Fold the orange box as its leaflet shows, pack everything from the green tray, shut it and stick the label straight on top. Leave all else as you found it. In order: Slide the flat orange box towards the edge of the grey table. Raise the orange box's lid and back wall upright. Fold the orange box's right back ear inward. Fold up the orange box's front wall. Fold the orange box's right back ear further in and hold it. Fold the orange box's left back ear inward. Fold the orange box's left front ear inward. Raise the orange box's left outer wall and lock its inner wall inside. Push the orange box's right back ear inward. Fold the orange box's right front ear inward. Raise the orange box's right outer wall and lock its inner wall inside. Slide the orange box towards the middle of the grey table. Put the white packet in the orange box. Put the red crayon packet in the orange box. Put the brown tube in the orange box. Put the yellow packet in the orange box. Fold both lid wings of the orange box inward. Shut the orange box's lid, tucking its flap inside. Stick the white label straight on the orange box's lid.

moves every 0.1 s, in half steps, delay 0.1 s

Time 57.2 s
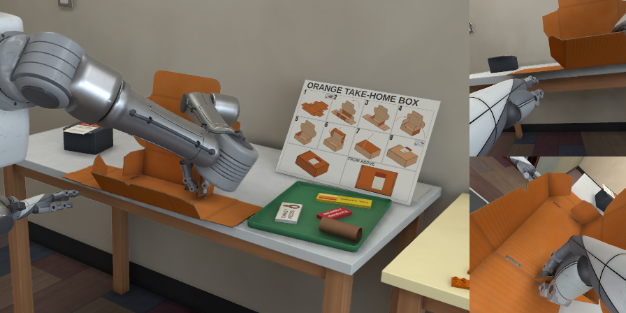C518 R484651643523597489419525552000t517542633i524556631m506557630r487621630e501599552 L394679638560578520481538409040t530395601i529345605m504334610r481343605e310637536

Lt497512512i499502501m501501501
L499500502t489551533i498505504m501506504r501502501
Lt482593532i497509506m501515504r504505502
Lt480619504i497509505m501520503r506511503
Lt487589485m501514498r506509501
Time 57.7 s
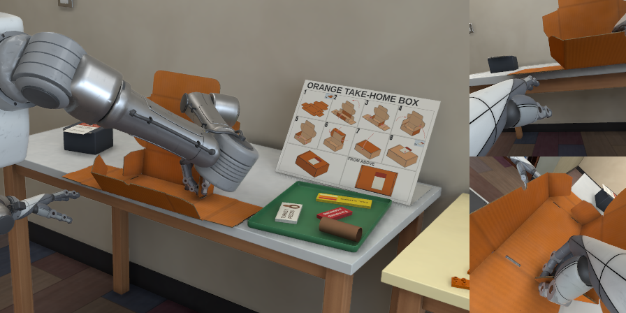C518 R484651643523597489419525552000t517542633i524556631m506557630r487621630e501599552 L394679638560578520481538409082t519445634i527351609m505343615r483346607e310637536

Lt494546482i499503501m501506497
Lt498520487r501502500
hold
Lr500501500
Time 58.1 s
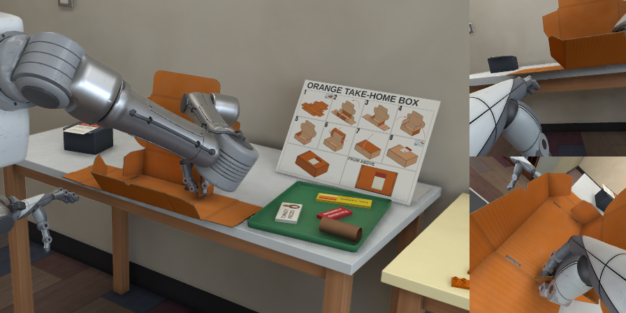C518 R484651643523597489419525552000t517542633i524556631m506557630r487621630e501599552 L394679638560578520481538409104t506534618i525358612m506357613r489356608e310637536

L506500510
L520498532e500518540
L530496548e497528565
L527496549e498526566
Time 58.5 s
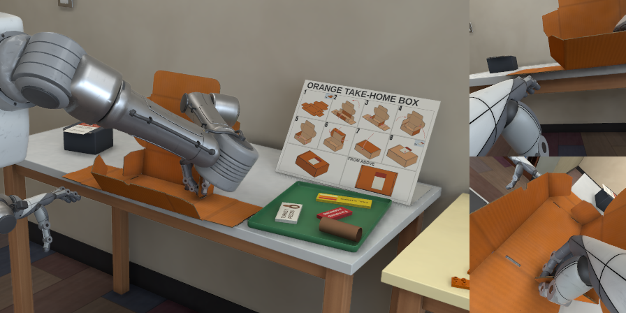C518 R484651643523597489419525552000t517542633i524556631m506557630r487621630e501599553 L396678641560578520481538409104t506539615i525358612m506357613r489357608e311638539

L521488539502502501500e502518546
L511472523504502500500e499508524
L504452515505500498500e493504514
L505434518507500495500i500499499
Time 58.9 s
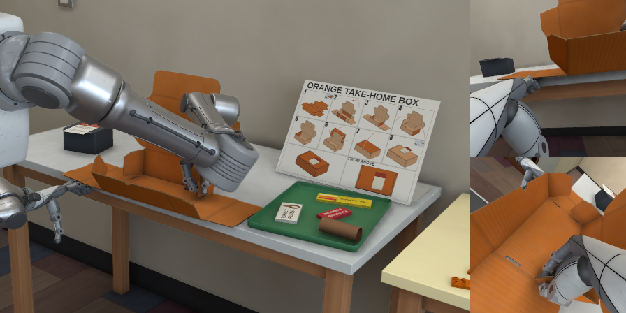C518 R484651643523597489419525552000t517542633i524556631m506557630r487621630e501599552 L400676649560577520480539410104t506539615i525358612m506357613r489357608e310642550

L509424527510502494500
L519420529513502493500i501498498
L529422528512502495500
L540424518509502496500
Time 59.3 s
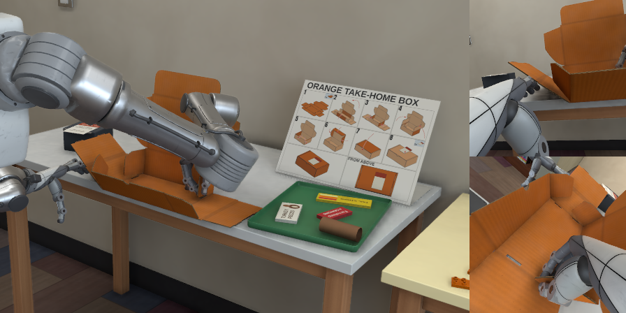C518 R484651643523597489419525552000t517542633i524556631m506557630r486621630e501599552 L403659655564573525481546413104t506539615i524358612m506357613r489357608e310644557

L547430508i502499499e516512548
L554440500503502499500e511512559
L554452495503502499500e510510561
L552464495e514508552
